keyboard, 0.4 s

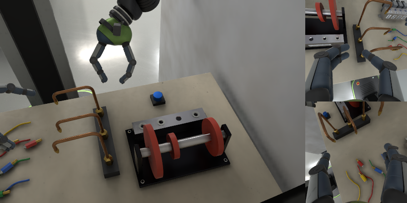R -317 517 385, 68 73 1, -10 11 -99, 126, tips 0 -75 146, 12 74 147, -12 74 147. L -100 500 504, -4 71 -70, -99 -12 -6, 30, tips 0 23 144, 12 -24 146, -12 -24 146. Base. Camera 658, 1 76 65, 100 -1 0

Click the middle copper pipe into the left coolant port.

L> a20 f32 w15 e7 l4 z6
